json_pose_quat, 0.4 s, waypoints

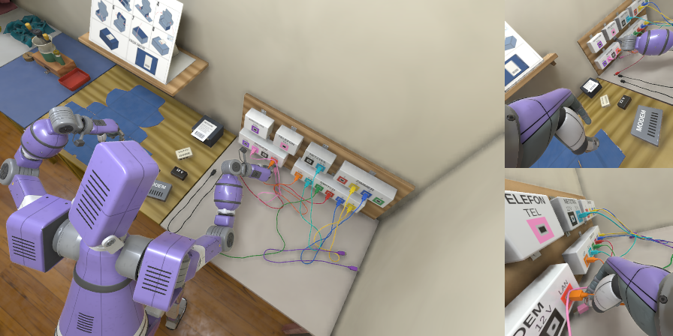R 659 -384 88, 74 -24 -62, -31 -95 0, 0, tips 11 45 122, 17 52 124, 6 45 63, -10 43 56. L 456 220 264, 0 -1 -100, -82 57 -1, 15, tips 15 -25 124, 15 -68 125, 6 -43 75, -10 -40 67. Base. Camera -61 -382 1251, 51 5 -86, 27 -96 10
{"right": {"position": [0.659, -0.384, 0.088], "rotation": [0.068, 0.890, -0.139, 0.428], "gripper": 0.000, "thumb": [0.011, 0.045, 0.122], "index": [0.017, 0.052, 0.124], "middle": [0.006, 0.045, 0.063], "ring": [-0.010, 0.043, 0.056]}, "left": {"position": [0.456, 0.220, 0.264], "rotation": [0.000, 0.462, -0.887, 0.004], "gripper": 0.015, "thumb": [0.015, -0.025, 0.124], "index": [0.015, -0.068, 0.125], "middle": [0.006, -0.043, 0.075], "ring": [-0.010, -0.040, 0.067]}, "base": [0.000, 0.000, 0.000]}

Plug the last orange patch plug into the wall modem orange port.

{"right": {"position": [0.668, -0.384, 0.085], "rotation": [0.065, 0.889, -0.134, 0.432], "thumb": [0.018, 0.068, 0.111], "index": [0.022, 0.028, 0.112], "ring": [-0.010, 0.042, 0.057]}, "left": {"position": [0.459, 0.219, 0.263], "rotation": [0.001, 0.462, -0.887, 0.003], "gripper": 0.016, "thumb": [0.015, -0.025, 0.125], "index": [0.016, -0.068, 0.126], "middle": [0.006, -0.043, 0.074]}}
